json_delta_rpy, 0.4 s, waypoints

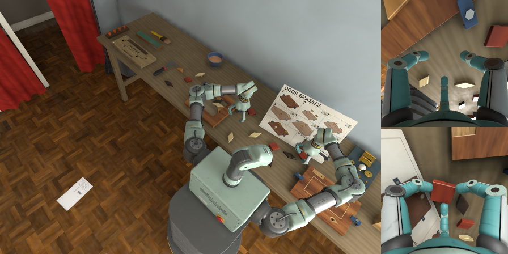R 589 -167 844, 2 0 -100, -82 57 -2, 48, tips 0 -33 136, 27 16 133, -27 15 133. L 512 275 885, -1 1 -100, 100 -2 -1, 70, tips 0 43 146, 37 -22 146, -38 -22 145. Base. Camera -336 -91 1995, 42 38 -83, 71 -70 4

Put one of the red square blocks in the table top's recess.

{"right": {"position": {"x": -15.8, "y": -52.6, "z": 64.4}, "rotation": {"roll": 5.7, "pitch": -16.3, "yaw": 2.4}, "grip": 0.23, "thumb": {"thumb_x": 0.0, "thumb_y": 6.4, "thumb_z": -3.1}, "index": {"index_x": -8.5, "index_y": -5.0, "index_z": -3.5}, "middle": {"middle_x": 8.6, "middle_y": -4.0, "middle_z": -3.6}}, "left": {"position": {"x": 4.8, "y": -118.8, "z": 0.6}, "rotation": {"roll": -0.3, "pitch": -0.2, "yaw": -14.0}, "thumb": {"thumb_x": 0.0, "thumb_y": 0.0, "thumb_z": 0.1}, "index": {"index_x": -0.1, "index_y": 0.3, "index_z": -0.3}, "middle": {"middle_x": 0.7, "middle_y": 0.1, "middle_z": 0.1}}, "base": {"forward": 0.1, "left": 0.0, "turn_left": 0.0}}
